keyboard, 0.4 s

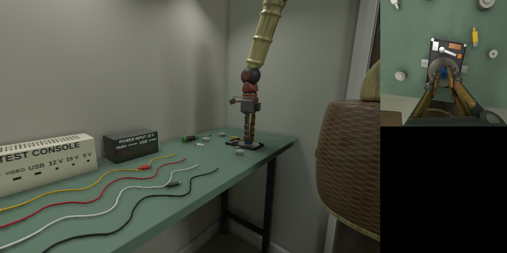R 264 222 828, 0 100 1, 56 -1 83, 20. Camera 1083, 0 19 98, 100 2 0

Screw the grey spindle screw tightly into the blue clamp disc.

> r15 q2
